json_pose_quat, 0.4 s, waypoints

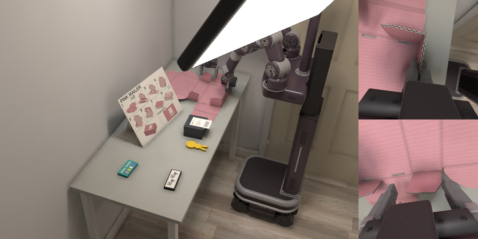R 550 -150 68, 2 0 -100, 100 3 2, 93. L 378 -90 43, 2 -50 -87, -100 -2 -1, 7. Base. Camera -172 2062 1461, 31 -73 -61, -92 -39 0
{"right": {"position": [0.550, -0.150, 0.068], "rotation": [0.009, 0.695, 0.719, 0.007], "gripper": 0.093}, "left": {"position": [0.378, -0.090, 0.043], "rotation": [0.179, 0.688, -0.678, 0.188], "gripper": 0.007}, "base": [0.000, 0.000, 0.000]}

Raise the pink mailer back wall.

{"right": {"position": [0.513, -0.151, 0.083], "rotation": [0.003, 0.695, 0.719, 0.000], "gripper": 0.092}, "left": {"position": [0.378, -0.090, 0.038], "rotation": [0.179, 0.689, -0.677, 0.187], "gripper": 0.000}}
